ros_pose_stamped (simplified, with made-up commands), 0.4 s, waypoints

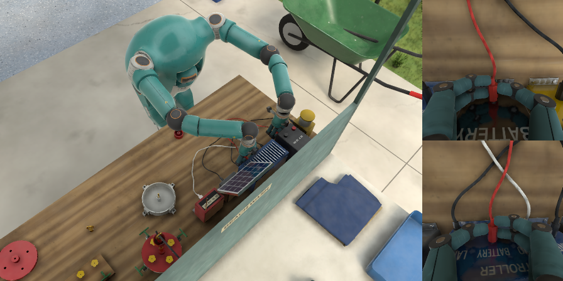R 654 -106 36, 2 8 -100, -5 100 8, 7, tips 0 -14 128, 12 9 130, -12 12 131. L 651 103 36, 1 0 -100, 7 100 0, 7, tips 0 14 128, 12 -9 129, -12 -12 130. Base. Camera 1133 -866 1459, -38 41 -83, 68 73 5
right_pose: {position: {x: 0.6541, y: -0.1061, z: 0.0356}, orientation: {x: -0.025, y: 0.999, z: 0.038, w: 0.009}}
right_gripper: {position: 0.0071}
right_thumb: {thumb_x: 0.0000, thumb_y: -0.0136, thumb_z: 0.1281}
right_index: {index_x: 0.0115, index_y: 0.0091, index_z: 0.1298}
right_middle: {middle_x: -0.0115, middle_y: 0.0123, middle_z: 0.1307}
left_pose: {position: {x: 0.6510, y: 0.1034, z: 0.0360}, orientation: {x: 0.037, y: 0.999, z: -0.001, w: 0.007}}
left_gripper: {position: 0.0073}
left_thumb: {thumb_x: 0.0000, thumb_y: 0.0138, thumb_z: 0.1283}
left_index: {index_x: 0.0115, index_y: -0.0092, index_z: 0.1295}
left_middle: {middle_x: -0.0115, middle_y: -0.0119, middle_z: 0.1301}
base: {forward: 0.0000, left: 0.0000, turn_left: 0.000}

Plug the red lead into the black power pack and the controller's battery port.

right_pose: {position: {x: 0.6684, y: -0.1070, z: 0.0352}, orientation: {x: -0.024, y: 0.999, z: 0.038, w: 0.010}}
right_gripper: {position: 0.0000}
right_thumb: {thumb_x: 0.0000, thumb_y: 0.0009, thumb_z: 0.1184}
right_index: {index_x: 0.0115, index_y: -0.0034, index_z: 0.1221}
right_middle: {middle_x: -0.0115, middle_y: -0.0026, middle_z: 0.1227}
left_pose: {position: {x: 0.6667, y: 0.1040, z: 0.0366}, orientation: {x: 0.037, y: 0.999, z: -0.001, w: 0.008}}
left_gripper: {position: 0.0000}
left_thumb: {thumb_x: 0.0000, thumb_y: -0.0016, thumb_z: 0.1180}
left_index: {index_x: 0.0115, index_y: 0.0034, index_z: 0.1220}
left_middle: {middle_x: -0.0115, middle_y: 0.0013, middle_z: 0.1222}
